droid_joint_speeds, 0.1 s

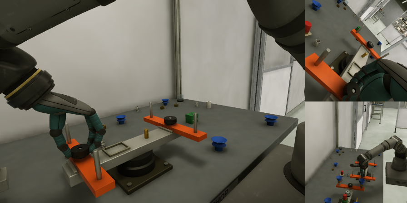R joints -68 47 -26 65 -5 100 138, 372 305 96, 0 0 -100, -6 -100 0, 23, tips 14 21 105, 18 56 105, 3 57 105. Torso joints 520. Base. Camera 58 380 247, 76 -61 -23, -63 -77 -6

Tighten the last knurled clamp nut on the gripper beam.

[0.01, 0.01, 0.01, -0.01, 0.00, 0.00, 0.00, 0.74, -0.002, -0.164, 0.046, 0.006, 0.106, 0.028, -0.004, 0.071, 0.019, 0.000, 0.000, 0.000, 0.00]
